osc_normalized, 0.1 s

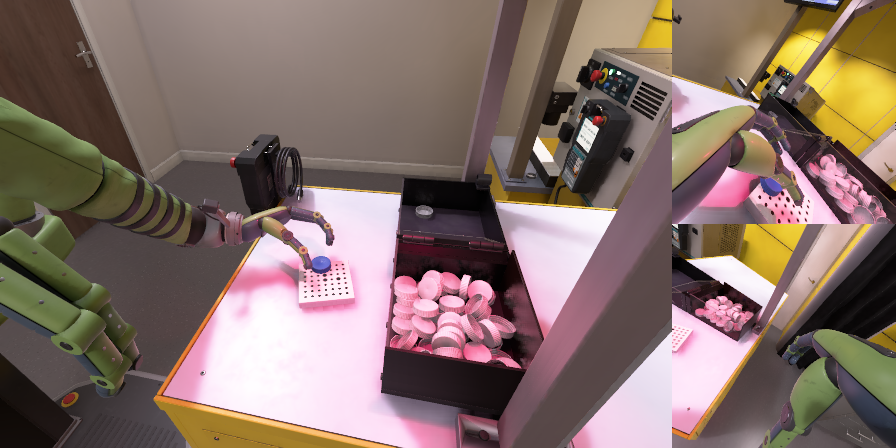R 568 -74 278, 0 0 -100, 100 0 0, 118, tips 15 -28 141, 23 110 144, 6 110 144. L 654 297 62, 89 -33 -31, -38 -91 -13, 56, tips 15 -5 146, 23 -76 144, 6 -76 144. Camera 803 -155 468, -19 78 -59, 98 21 -4

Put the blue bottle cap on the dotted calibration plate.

[0.000, 0.000, 0.000, 0.000, 0.000, 0.000, -1.00, 0.000, 0.000, 0.000, 0.000, 0.000, 0.000, 0.000, 0.000, 0.000, 0.006, 0.000, -0.030, 0.000, 0.000, 0.000, 0.05, 0.000, 0.000, 0.000, 0.000, 0.000, 0.000, 0.000, 0.000, 0.000]
